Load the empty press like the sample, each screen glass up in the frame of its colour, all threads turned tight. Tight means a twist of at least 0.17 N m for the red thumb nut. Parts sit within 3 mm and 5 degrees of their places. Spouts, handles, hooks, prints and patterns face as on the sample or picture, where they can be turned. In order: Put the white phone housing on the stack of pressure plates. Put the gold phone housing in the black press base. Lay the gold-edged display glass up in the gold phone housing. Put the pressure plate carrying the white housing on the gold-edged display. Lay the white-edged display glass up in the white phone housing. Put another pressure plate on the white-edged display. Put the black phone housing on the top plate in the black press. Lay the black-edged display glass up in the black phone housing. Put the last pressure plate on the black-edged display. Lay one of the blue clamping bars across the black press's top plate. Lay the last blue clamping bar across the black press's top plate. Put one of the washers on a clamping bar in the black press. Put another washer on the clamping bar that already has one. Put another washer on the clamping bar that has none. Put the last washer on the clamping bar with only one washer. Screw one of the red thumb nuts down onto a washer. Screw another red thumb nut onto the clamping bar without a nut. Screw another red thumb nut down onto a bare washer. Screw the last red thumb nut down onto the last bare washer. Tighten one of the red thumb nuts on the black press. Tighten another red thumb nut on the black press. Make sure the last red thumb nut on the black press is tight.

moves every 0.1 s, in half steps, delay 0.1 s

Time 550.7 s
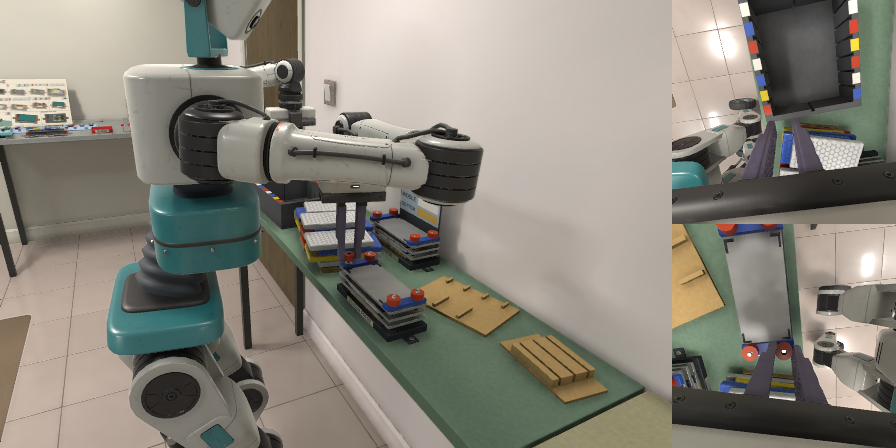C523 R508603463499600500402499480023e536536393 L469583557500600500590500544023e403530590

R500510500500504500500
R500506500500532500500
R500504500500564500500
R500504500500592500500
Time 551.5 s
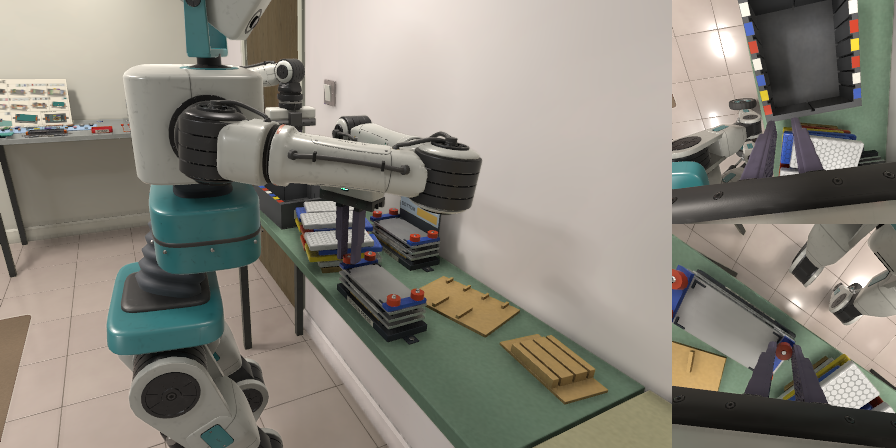C523 R508604463500600501428499569023e535539392 L469583557500600500590500544023e403530590

R500504500500618500500e499504503
R500504500500620500500
R500504500500620500500
R500504500500618500500
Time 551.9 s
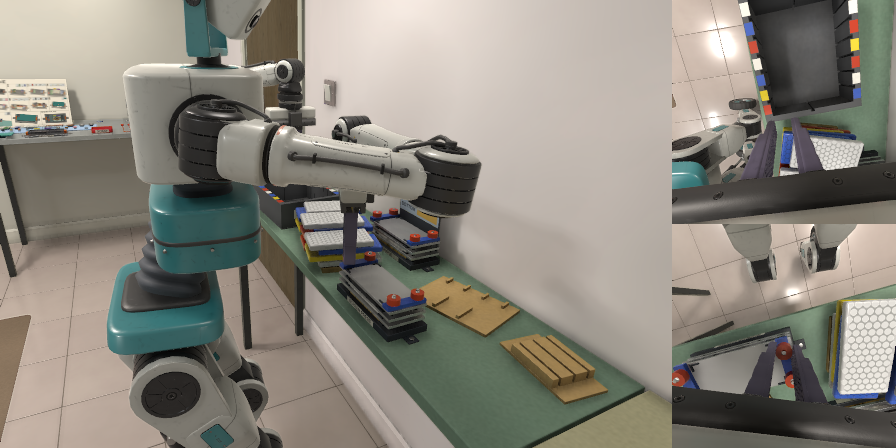C523 R508605463500600501508499600023e535540392 L469583557500600500590500544023e403530590

R500504500500618500500
R500504500500618500500
R500504500500618500500
R500504500500618500500
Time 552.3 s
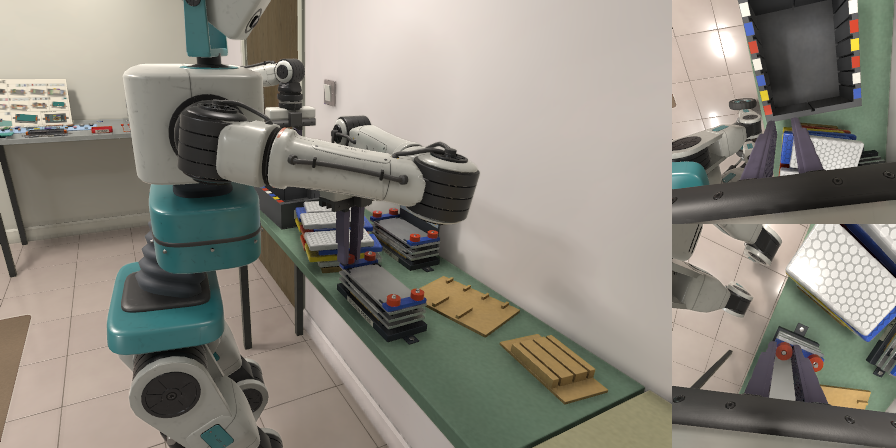C523 R508605463501600500581499558023e535542393 L469583557500600500590500544023e403530590

R500504500500620500500e500506500
R500504500500620500500
R500504500500618500500
R500504500500618500500
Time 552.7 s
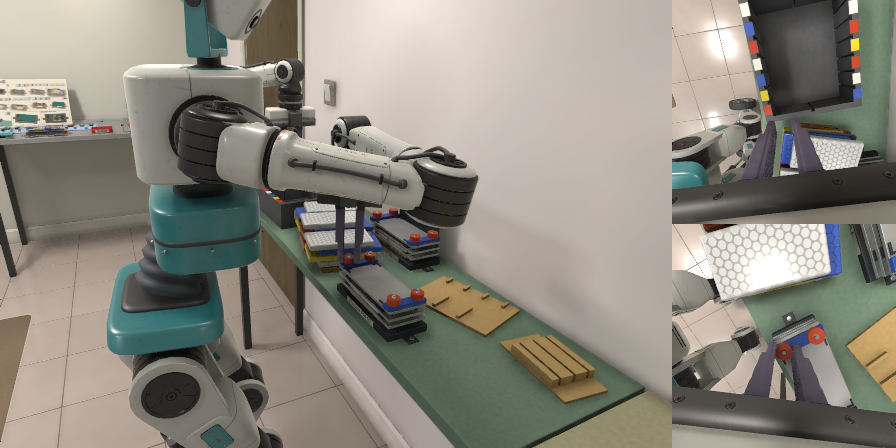C523 R508605463501600500597499474023e535544393 L469583557500600500590500544023e403530590

R500504500500618500500
R500504500500618500500
R500504500500620500500
R500504500500620500500
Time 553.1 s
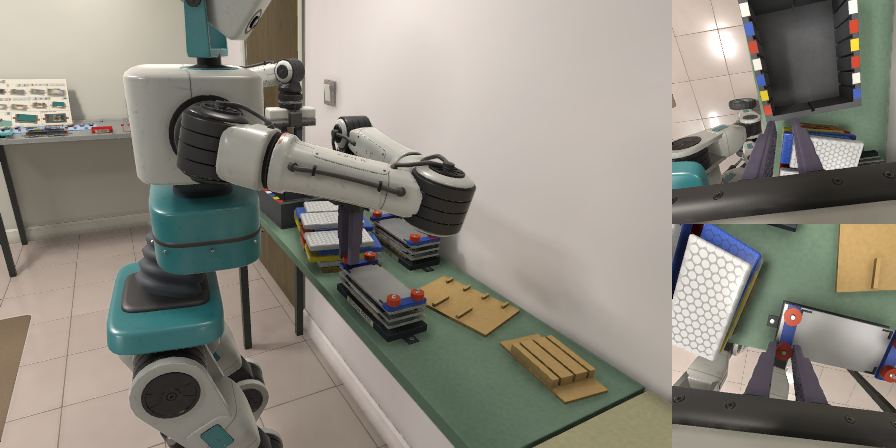C523 R508605463500600500542500409023e534547393 L469583557500600500590500544023e403530590

R500504500500618500500
R500504500500618500500e497510499
R500504500500616500510
R500504500500602500507
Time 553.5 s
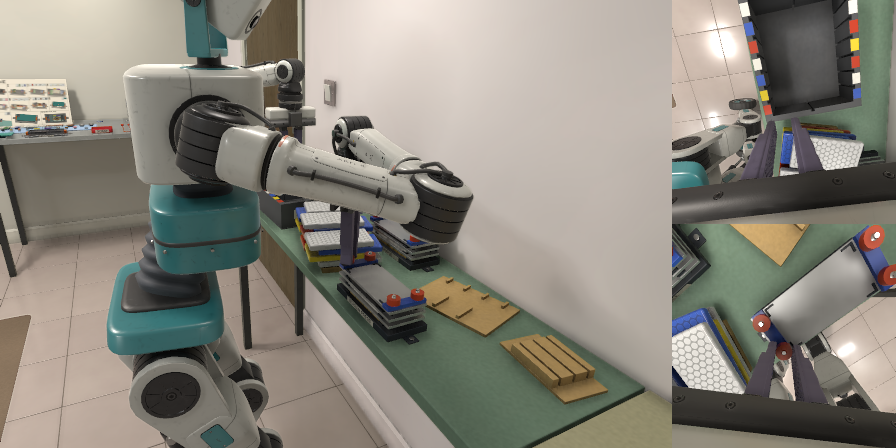C523 R508605463500600500457500410023e534549393 L469583557500600500590500544023e403530590

R500504500500582500500
hold
R500504500500502500500
R500500500500464500500
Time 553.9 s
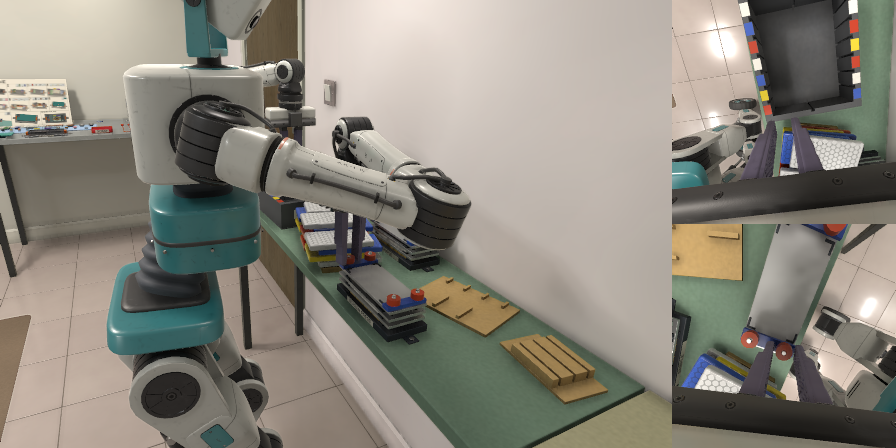C523 R508605463500600500422499438030e533551393 L469583557500600500590500544023e403530590

R500498500500434500500
R500500500500410500500
R502500499500394500500
R502500499501386502500
